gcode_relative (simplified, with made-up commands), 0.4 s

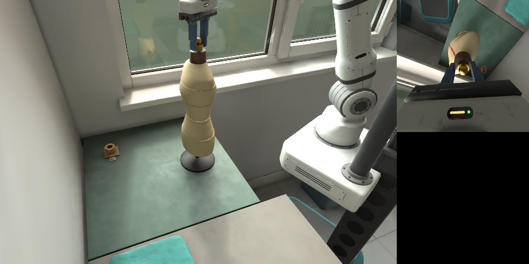R 397 392 468, 0 0 -100, -18 98 0, 36. Base. Camera -158 886 721, 59 -53 -61, -66 -75 0

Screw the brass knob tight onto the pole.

G91 G1 X0.5 Y0.1 Z-0.8 A-0.1 B-0.1 C3.1 S36.5
